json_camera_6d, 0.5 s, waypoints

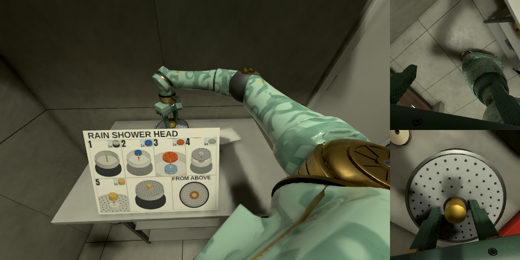R -111 -33 651, 1 74 67, -64 52 -57, 44. L -470 233 33, 0 74 67, 76 -44 49, 110. Base. Head -41 42. Camera 546, 0 -74 -67
{"right": {"position": [-0.111, -0.033, 0.651], "rotation": [0.769, 0.423, -0.479, -0.639, 0.518, -0.568], "gripper": 0.044}, "left": {"position": [-0.470, 0.233, 0.033], "rotation": [-0.655, -0.506, 0.561, 0.755, -0.440, 0.485], "gripper": 0.110}, "base": [0.000, 0.000, 0.000], "head": [-0.716, 0.733]}

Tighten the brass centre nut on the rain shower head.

{"right": {"position": [-0.111, -0.033, 0.651], "rotation": [0.975, -0.151, 0.164, 0.223, 0.650, -0.726], "gripper": 0.044}, "left": {"position": [-0.470, 0.233, 0.033], "rotation": [-0.655, -0.506, 0.561, 0.755, -0.440, 0.485], "gripper": 0.110}, "base": [0.000, 0.000, 0.000], "head": [-0.716, 0.733]}
